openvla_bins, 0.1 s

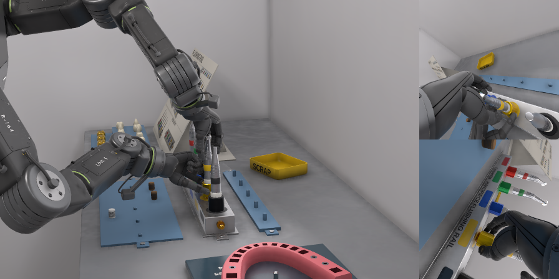R -4 102 1451, 86 49 -16, 32 -25 92, 26, tips 13 21 104, 20 59 106, 6 59 105, -8 35 47, -19 35 43. L -2 26 1430, 3 97 25, -47 23 -85, 47, tips 12 -9 104, 18 -68 105, 3 -69 105, -11 -68 102, -23 -70 92. Base. Camera 514, -3 -97 -25

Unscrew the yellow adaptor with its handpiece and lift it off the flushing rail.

128 128 128 128 126 128 34 128 128 128 128 128 128 128 128 128 128 128 128 128 128 128 128 127 128 128 128 128 150 128 128 128 128 128 128 128 128 128 128 128 128 128 128 128 128 128 128
